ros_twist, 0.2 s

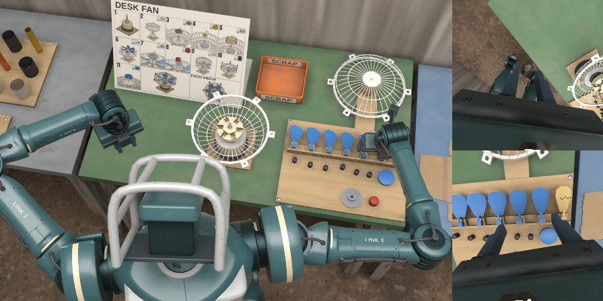R 349 -562 88, 29 -5 -96, -17 -98 0, 85. L 406 125 228, 1 1 -100, 33 -94 0, 29. Base. Camera -296 -85 1574, 43 -3 -90, -15 -99 -4

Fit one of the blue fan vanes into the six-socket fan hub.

right_twist: {linear: {x: -0.030, y: -0.091, z: -0.094}, angular: {x: -0.02, y: -0.10, z: -0.51}}
right_gripper: {position: 0.085}
left_twist: {linear: {x: 0.000, y: 0.000, z: 0.000}, angular: {x: 0.00, y: 0.00, z: 0.00}}
left_gripper: {position: 0.029}
cmd_vel: {linear: {x: 0.000, y: 0.000}, angular: {z: 0.00}}
